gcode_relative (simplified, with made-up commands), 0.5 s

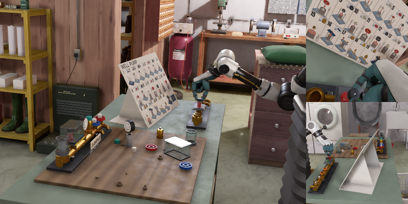R 502 -401 1002, 0 0 -100, 90 -43 0, 6, tips 12 32 123, 17 61 125, 6 43 70, -9 40 62, -21 40 56. Base. Camera 418 1358 1482, 16 -95 -28, -98 -18 4

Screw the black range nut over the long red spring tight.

G91 G1 X0.1 Y-0.4 Z0.1 A0.1 B-0.1 C-0.4 S0.0
M100 (thumb) 0.6 -4.3 2.3
M100 (index) -1.3 3.8 3.3
M100 (middle) 0.1 0.2 -4.3
M100 (ring) -0.1 -0.1 -3.0
M100 (little) -0.5 0.6 -2.9
